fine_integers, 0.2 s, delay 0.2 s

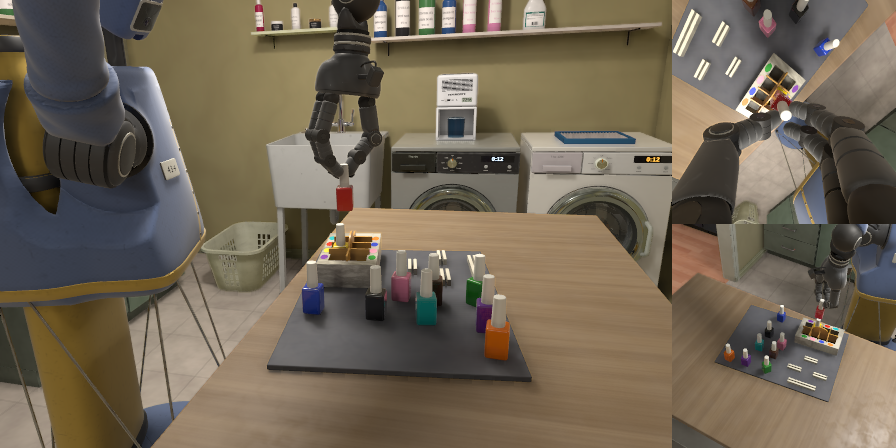R 532 -341 200, -12 -7 -99, -90 -42 14, 5, tips 0 -14 176, 15 15 178, -15 10 177. Base. Camera 506 -1176 348, 1 96 -29, 100 -2 -3
53192,-34137,20045,25421,-16207,-888,469,0,-1433,17604,1517,1548,17823,-1517,1023,17674,0,0,0

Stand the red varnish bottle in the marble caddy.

52545,-30543,15207,25511,-16249,-1095,0,0,-961,17417,1517,947,17613,-1517,1036,17680,-2,0,0
